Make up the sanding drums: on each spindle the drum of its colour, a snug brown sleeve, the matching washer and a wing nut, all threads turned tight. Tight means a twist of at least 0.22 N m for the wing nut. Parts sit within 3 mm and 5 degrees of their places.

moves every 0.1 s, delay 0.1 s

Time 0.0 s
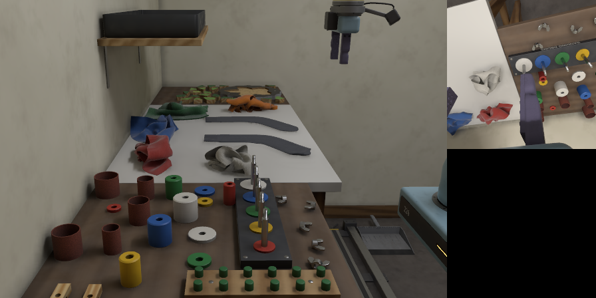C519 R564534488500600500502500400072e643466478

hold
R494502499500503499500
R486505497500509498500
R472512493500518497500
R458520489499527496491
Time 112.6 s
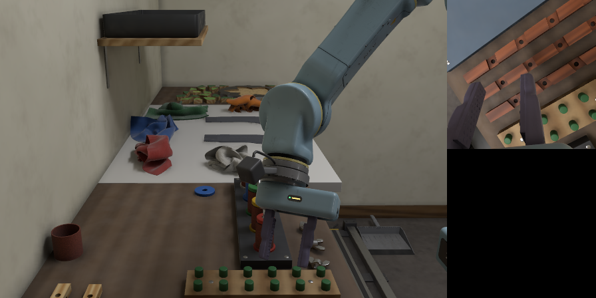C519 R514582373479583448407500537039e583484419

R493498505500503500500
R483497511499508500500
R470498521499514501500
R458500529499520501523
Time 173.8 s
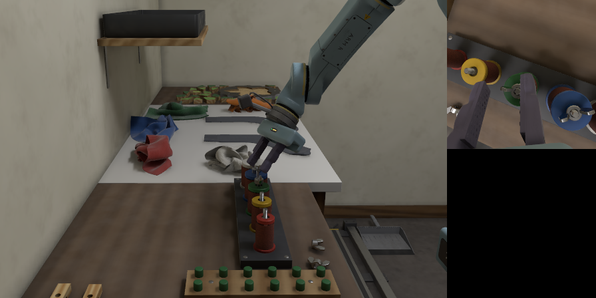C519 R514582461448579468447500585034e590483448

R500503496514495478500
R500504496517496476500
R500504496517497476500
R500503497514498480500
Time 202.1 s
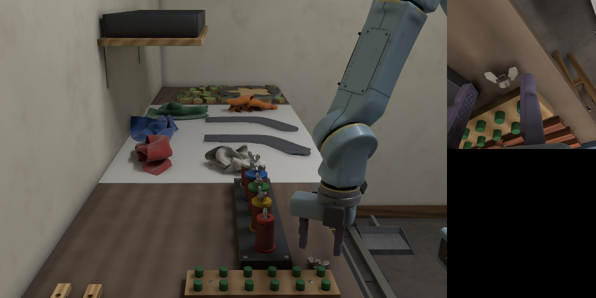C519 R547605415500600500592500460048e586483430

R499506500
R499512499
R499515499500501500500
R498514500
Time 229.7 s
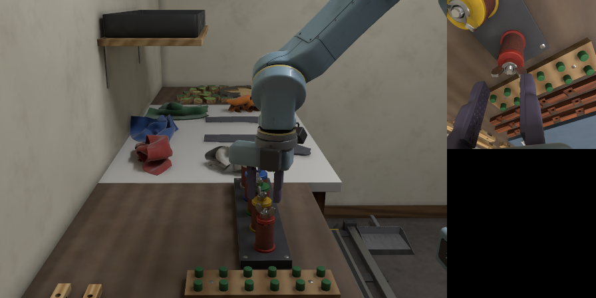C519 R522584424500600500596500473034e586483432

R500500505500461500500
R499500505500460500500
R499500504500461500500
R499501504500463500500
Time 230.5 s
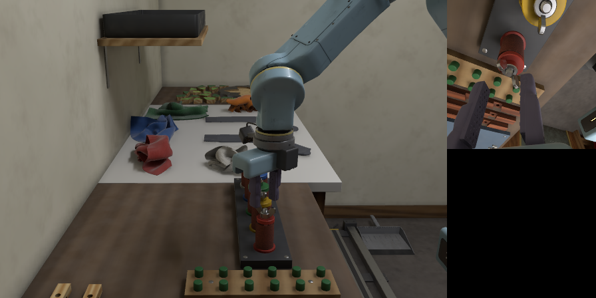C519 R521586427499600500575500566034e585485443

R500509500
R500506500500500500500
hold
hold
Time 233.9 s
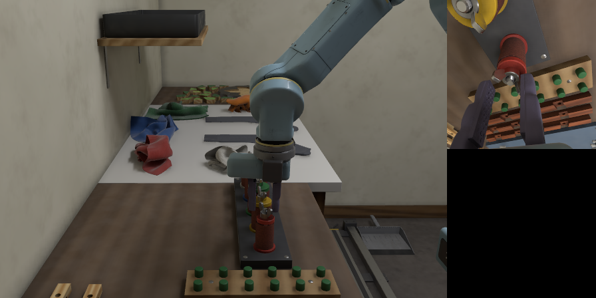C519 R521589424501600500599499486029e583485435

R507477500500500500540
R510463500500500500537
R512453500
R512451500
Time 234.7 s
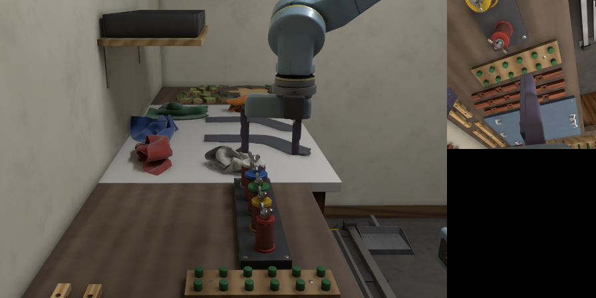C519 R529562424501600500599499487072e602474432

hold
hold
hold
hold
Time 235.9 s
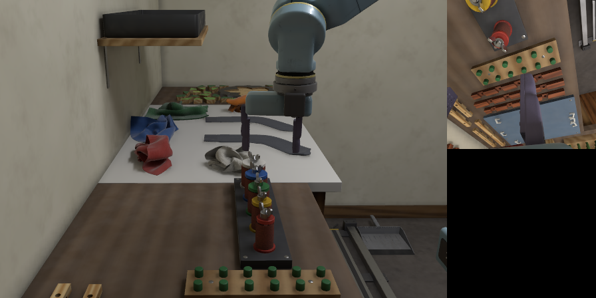C519 R528562424501600500599499487072e601474432

done
